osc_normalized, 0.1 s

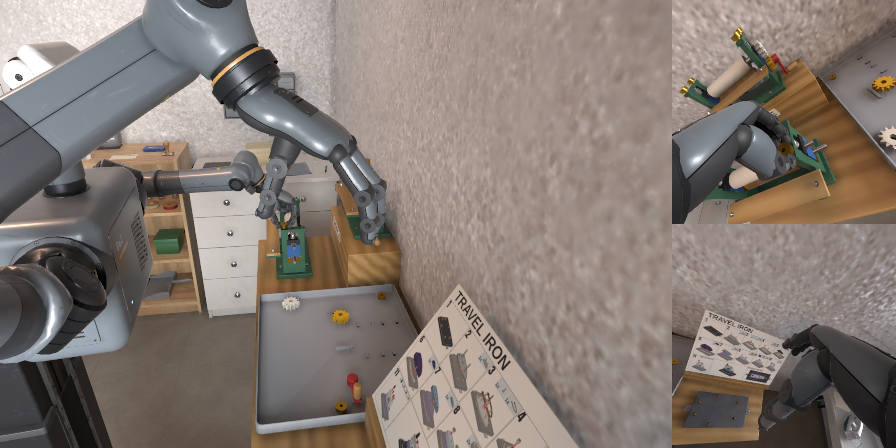R 412 -331 589, 0 0 -100, 91 -42 0, 96, tips 17 -13 122, 29 106 123, 6 107 125, -18 107 121. L 445 458 197, -1 0 -100, -100 -7 1, 15, tips 18 -31 123, 25 -63 124, 6 -64 124, -13 -40 60. Base. Camera 339 -730 775, 20 88 -44, 97 -22 1

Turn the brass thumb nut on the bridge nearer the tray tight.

[0.000, 0.000, 0.000, 0.000, 0.000, 0.000, -1.00, 0.000, 0.000, 0.000, 0.000, 0.000, 0.000, 0.000, 0.000, 0.000, 0.000, 0.000, 0.000, -0.003, 0.001, -0.001, -0.004, -0.003, -0.312, 0.99, 0.000, 0.000, 0.000, 0.000, 0.000, 0.000, 0.000, 0.000, 0.000, 0.000, -0.003, -0.009, 0.000, 0.000, 0.000]
